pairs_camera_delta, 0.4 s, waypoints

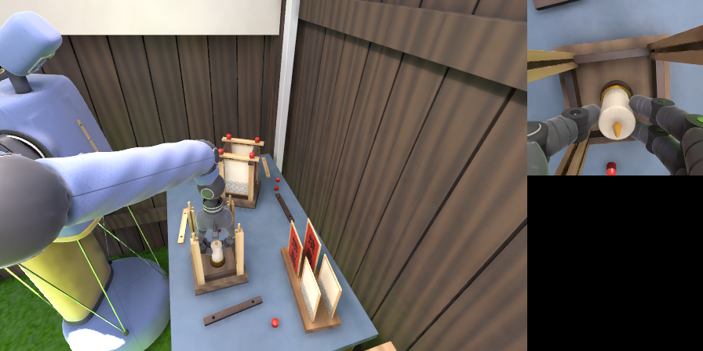R -157 239 887, -4 80 60, -99 4 -13, 29, tips 0 -26 176, 15 24 177, -15 25 178. Base. Camera 1626, 5 -80 -60

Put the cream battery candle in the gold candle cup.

position x=-1 y=+7 z=+6 grip=-15 thumb thumb_x=+0 thumb_y=+6 thumb_z=-2 index index_x=+0 index_y=-4 index_z=-1 middle middle_x=+0 middle_y=-7 middle_z=-2 | base forward=+0 left=+0 turn_left=+0.0
